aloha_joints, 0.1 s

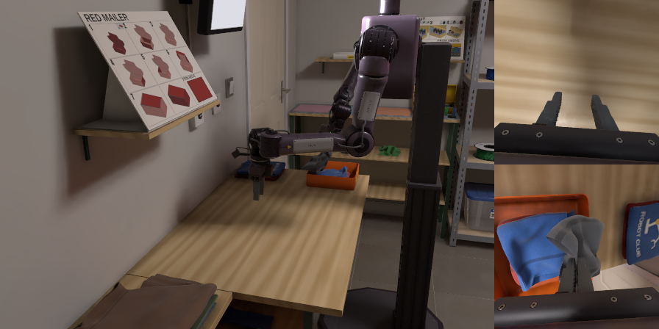R joints 63 74 -124 126 -14 -47 19, 299 -255 909, 34 0 -94, 94 0 34, 3. L joints 5 -1 21 89 -69 -92 48, 445 272 902, 5 0 -100, 1 -100 0, 45. Torso joints 905. Base. Camera 2 1700 1512, 30 -90 -32, -95 -31 -2
[0.088, -0.020, 0.372, 1.558, -1.208, -1.600, 0.845, 0.41, 1.091, 1.285, -2.163, 2.198, -0.245, -0.821, 0.338, 0.03, 0.905, 0.000, 0.000, 0.000]

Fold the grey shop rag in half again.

[0.087, -0.017, 0.369, 1.557, -1.207, -1.597, 0.847, 0.41, 0.986, 1.277, -2.162, 2.176, -0.091, -0.833, 0.226, 0.00, 0.906, 0.000, 0.000, 0.000]
